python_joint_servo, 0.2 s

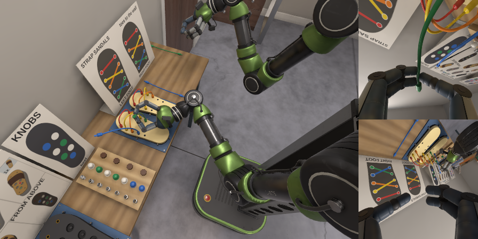R joints 33 10 129 35 -94 -120, 530 -290 1079, 45 75 -48, -69 63 35, 26, tips 0 -22 130, 12 21 131, -12 21 130. L joints -42 5 93 -80 -100 30, 573 91 992, 88 41 23, -22 79 -57, 0, tips 0 9 130, 12 -8 131, -12 -8 131. Torso joints 597. Base. Camera 304 363 1586, 16 -46 -87, -93 -37 3
right.servo_j([0.571, 0.176, 2.255, 0.608, -1.647, -2.100])
right.gripper.move(0.026)
right.move_thumb(0.000, -0.022, 0.130)
right.move_index(0.012, 0.021, 0.131)
right.move_middle(-0.012, 0.021, 0.130)
left.servo_j([-0.729, 0.088, 1.630, -1.399, -1.746, 0.520])
left.gripper.move(0.000)
left.move_thumb(0.000, 0.009, 0.130)
left.move_index(0.012, -0.008, 0.131)
left.move_middle(-0.012, -0.008, 0.131)
torso.move(0.597)
base.move(0.000, 0.000, 0.000)

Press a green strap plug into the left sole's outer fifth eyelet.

right.gripper.move(0.027)
right.move_thumb(0.000, -0.023, 0.130)
right.move_index(0.012, 0.022, 0.131)
left.servo_j([-0.735, 0.101, 1.699, -1.163, -1.770, 0.766])
left.gripper.move(0.001)
left.move_thumb(0.000, 0.004, 0.127)
left.move_index(0.012, -0.004, 0.129)
left.move_middle(-0.012, -0.004, 0.130)
